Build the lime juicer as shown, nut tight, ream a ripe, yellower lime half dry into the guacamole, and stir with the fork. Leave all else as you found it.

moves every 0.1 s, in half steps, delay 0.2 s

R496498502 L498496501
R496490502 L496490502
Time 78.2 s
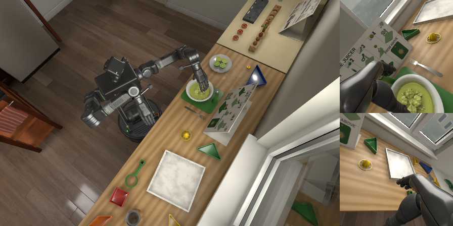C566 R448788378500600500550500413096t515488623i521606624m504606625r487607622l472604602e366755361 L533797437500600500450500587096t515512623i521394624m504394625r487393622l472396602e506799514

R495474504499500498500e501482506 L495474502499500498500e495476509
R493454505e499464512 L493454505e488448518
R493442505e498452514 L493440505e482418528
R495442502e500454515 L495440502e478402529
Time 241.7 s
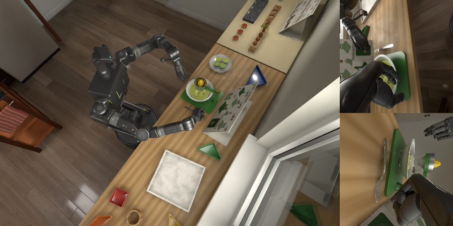C566 R543828389575566507487504599000t521544580i518546624m506543575r490540567l478539560e436804352 L507810466536587534496465594026t515474625i524433626m506433625r490460566l479461559e461790539

L496500366538538492500
R497498499 L498500370538536492500
L498502370539538494500
L498502370539538494500e494448347
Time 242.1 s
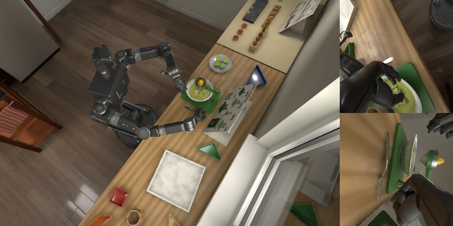C566 R545829389576565506489504599000t521544580i518546624m506543575r490540567l478539560e438804355 L507810440550574545517441579026t515474625i524433626m506433625r490460566l479461559e473784510

L496504373539538494500e478446346
L497510383538536492500e464456354
L495538415537532495500
L498560451535526495500
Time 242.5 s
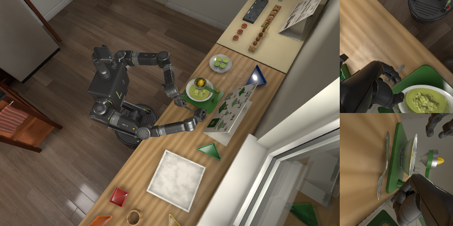C566 R545829388576565506489504599000t521544580i518546624m506543575r490540567l478539560e438804355 L508811414565558549531421553026t515474625i524433626m506433625r490460566l479461559e472775479

L499566483530518498500
L499552498522512499500
R497496503 L497526503
hold
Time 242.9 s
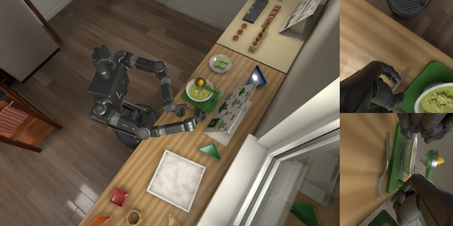C566 R545830388576565506489504599000t521544580i518546624m506543575r490540567l478539560e438804355 L508821404574545550535411528026t515474625i524433626m506433625r490460566l479461559e466776459

L496498502
hold
hold
hold
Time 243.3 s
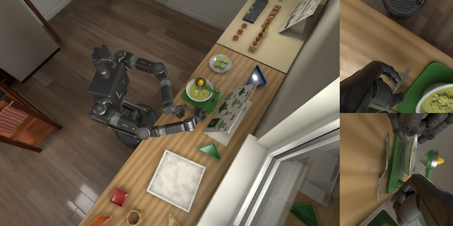C566 R545829388576565506489504599000t521544580i518546624m506543575r490540567l478539560e438804355 L508824404575544550536410525026t515474625i524433626m506433625r490460566l479461559e465778458

L499498503
R498498505 L501498506
hold
R500498504
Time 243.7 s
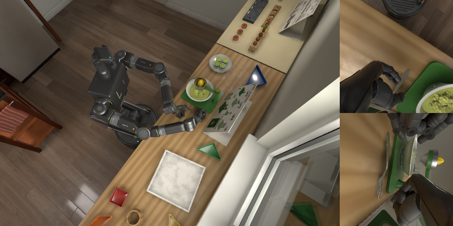C566 R545830388576565506489504599000t521544580i518546624m506543575r490540567l478539560e438804355 L508824404575544550536410525026t515474625i524433626m506433625r490460566l479461559e465778458

hold
hold
R497496503
R493506505
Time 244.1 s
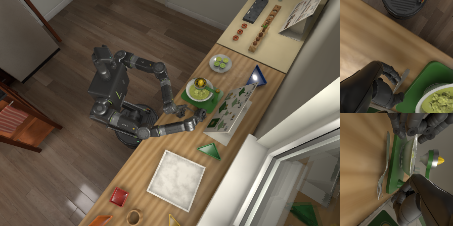C566 R545830388576565506489504599000t521544580i518546624m506543575r490540567l478539560e438804355 L508824405575544550536410525026t515474625i524433626m506433625r490460566l479461559e466778458

R489524505
R489536505e490520493
R493536503e495514498
R496526502
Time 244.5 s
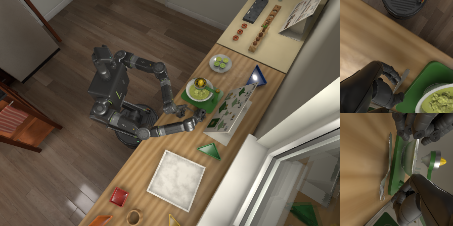C566 R544833389576565506489504599000t521544580i518546624m506543575r490540567l478539560e437805355 L508824405575544550536410525026t515474625i524433626m506433625r490460566l479461559e466778458

R496520502
R497514503
R497512503
R499510503i499502501
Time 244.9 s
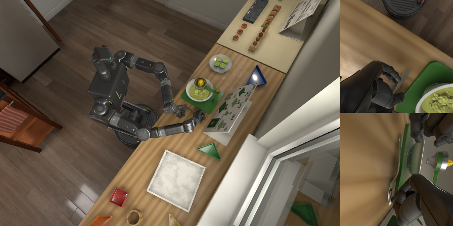C566 R544839389576565506489504599000t521544580i518546624m506543575r490540567l478539560e436808354 L508824405575544550536410525026t515474625i524433626m506433625r490460566l479461559e466778458

hold
R499502503i499503501
hold
hold
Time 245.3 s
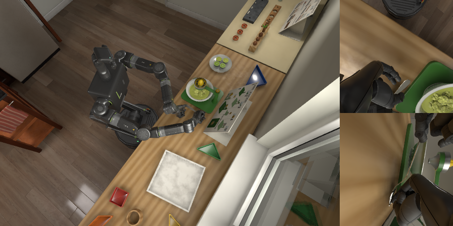C566 R544840389576565506489504599000t521544580i517546624m506543575r490540567l478539560e436809355 L508824405575544550536410525026t515474625i524433626m506433625r490460566l479461559e466778458

Ri499503501 L504514505502498499500
Ri499504501 L510528509502494499500
L516530512
L520522515500496500500
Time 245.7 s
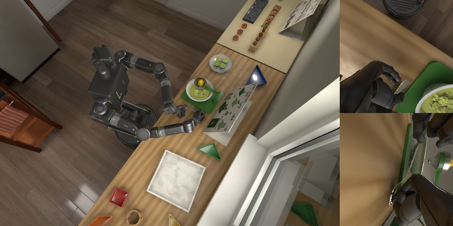C566 R544840389576565506489504599000t521544580i517547624m506543575r490540567l478539560e436809355 L509826405574543551536410525026t515474625i524433626m506433625r490460566l479461559e466779458

L521514519
Ri499505502 L519510518
L512506512
hold
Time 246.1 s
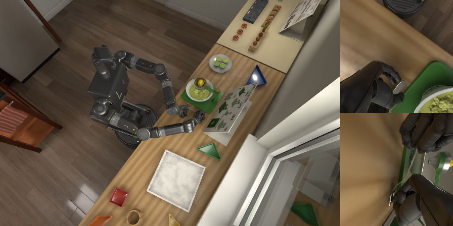C566 R544840389576565506489504599000t521544580i517546624m506543575r490540567l478539560e436809355 L513830408573543553535410525026t515474625i524433626m506433625r490460566l479461559e466782458

Ri499503501
Lt500496500i500504500m500503500
Lt500494500i500506500m500505500
Ri499503501 Lt500494500i500506500m500505500
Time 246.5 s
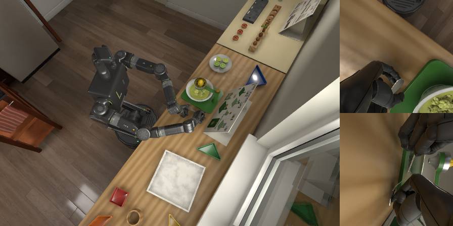C566 R544840389576565506489504599000t521544580i517548625m506543575r490540567l478539560e436809355 L514831409573543553535410525026t515474625i524433626m506433625r490460566l479461559e466783459

Lt500494500i500506500m500505500
Lt500495500i500506500m500505500
Lt500495500i500506500m500505500
Lt500495500i500507500m500505500
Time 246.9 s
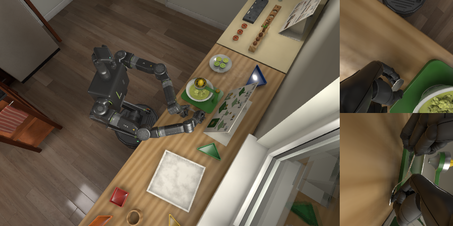C566 R544840389576565506489504599000t521544580i517548625m506543575r490540567l478539560e436809355 L514831409573543553535410525011t515466625i524441626m506439625r490460566l479461559e466783459

Lt500495500i500506500m500505500
Lt500494500m500506500
Lt500495498i499505498m500502499
Lt501487495i497508497m500504497r500500498l500500499
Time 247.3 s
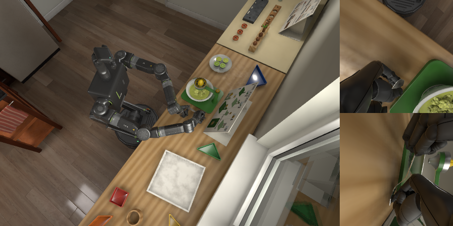C566 R544840389576565506489504599000t521544580i517548625m506543575r490540567l478539560e436809355 L514831409573543553535410525001t515462625i525447627m506445626r490460566l479461559e466783459

Lt502480492i497510496m499506496r500500497l500500497
Lt503477491
Ri500502501 Lr500500497l501499498
R496492502 Lt503479492r500500497l501499498
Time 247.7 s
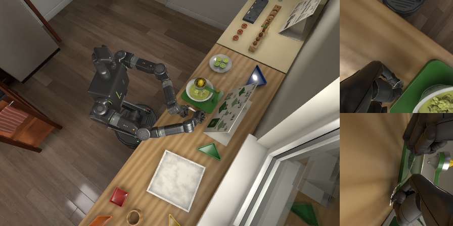C566 R544840389576565506489504599000t521544580i517548625m506543575r490540567l478539560e436809355 L514831409573543553535410525000t514462625i523451625m506448624r490460564l479460557e466783459

R496470502 Ll501499498
R494442496i500501500 L499488503r500500497l500500498
R489416490 L499468503
R481404482i500499500 L497446503t503479491m500503499r500499497l500500498
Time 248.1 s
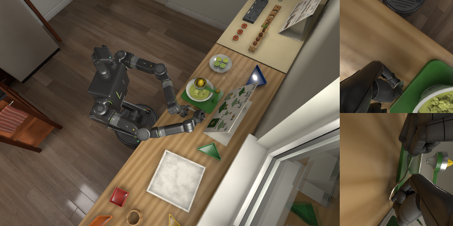C566 R544837389576565506489504599000t521544580i517550625m506543575r490540567l478539560e436808354 L514831409573543553535410525000t515462625i524451625m506449624r490460561l479459555e466783459

R479400477i500499500 L496428502e495458498
R480410478i500498500 L496424502
R485428485 L499430503t503480492i499504498m500506497r500499498l500499498
R490456491 L499452503
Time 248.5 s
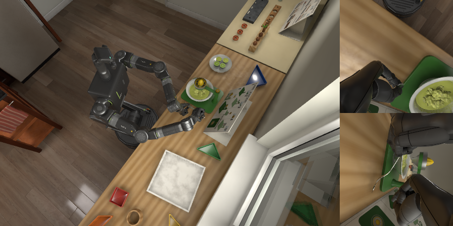C566 R541818385576565506489504599000t521544580i517549625m506543575r490540567l478539560e436802349 L514820409573543553535410525000t514461624i523453625m506447625r490459558l479459552e466778459

R495478498 L499474503
hold
hold
hold
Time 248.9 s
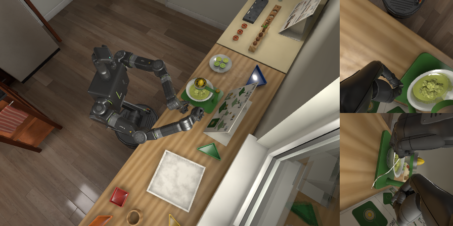C566 R539810383576565506489504599000t521544580i517547624m506543575r490540567l478539560e435797346 L514812409573543553535410525000t513461624i523453625m507447625r490458556l478458551e465772459

R474488490 L485488511489496500500
R445478474e462506444 L469476520477492502500t505480492r499499500
R418466457 L453460532463488501500
R402460451 L438450538452484501500e530484607
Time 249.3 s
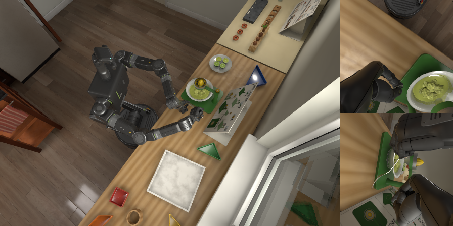C566 R536809381576565506489504599000t521544580i517548624m506543575r490540567l478539560e434798345 L512811409572546552535411530000t513461624i523453625m507446625r490458556l478458551e466772460

R396460447 L431442546446480502500e523472621
R401460448 L428440549443478503500e514476623
R421468458 L431446546441476506500e508492617
R444476472 L440452542442474508500
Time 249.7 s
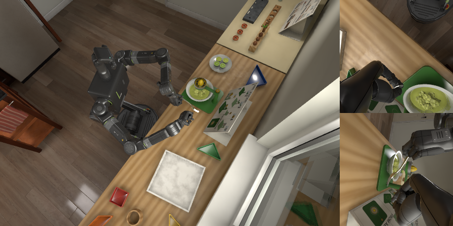C566 R517802371576565506489504599000t521544580i517548624m506543575r490540567l478539560e421799328 L500802416567562542530426560000t514461624i523453625m507447625r490457556l478458551e471768480

R470490487 L459466531447468513500
L478478520452464519500
L492488512455462522500e501544548
L496490511458462523500t506479492i499503499
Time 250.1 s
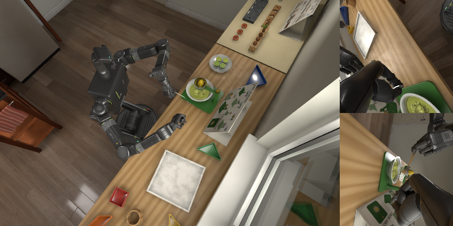C566 R507798366576565506489504599000t521544580i517548624m506543575r490540567l478539560e411799321 L489794423556579526519457588000t514461624i523453625m507447625r490457556l478458551e472768502

L496492511458462523500
L496490511455462522500
L496492511455462522500i498506497m499507496
L496492511458462523500
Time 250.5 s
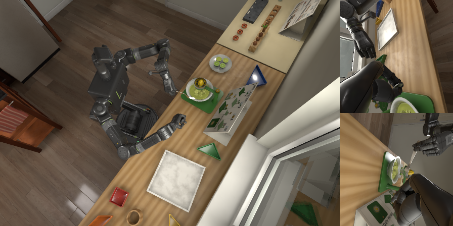C566 R508798366576565506489504599000t521544580i517548624m506543575r490540567l478539560e412799321 L488793424536592512499487599000t515460624i524450626m507447625r490457556l478458551e472776511

L494492511458462523500
L495492513457462521500
L495494513455462522500
L494496511456462524500
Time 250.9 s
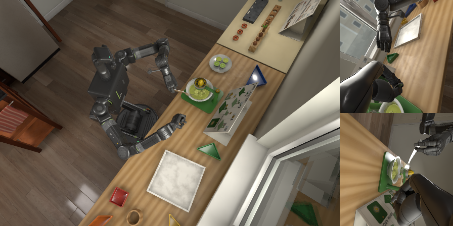C566 R508798366576565506489504599000t521544580i517548624m506543575r490540567l478539560e411799321 L486792425520597491472515595000t515460624i524451625m506447624r490457556l478458551e470783520

L492496512456462524500
L492494512458464523500
L495492518458464525500
L499486527460464528500m499505498e471524543
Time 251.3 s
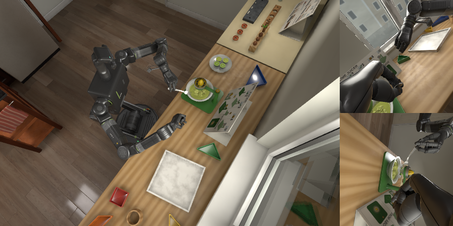C566 R508798366576565506489504599000t521544580i517548624m506543575r490540567l478539560e411799321 L485791426511593465445535576000t515460624i524451625m506447624r490457556l478458551e466792530

L505476546463464536500
L511466559468468540500
R498498501 L513466564472472541500
L512468558477478536500
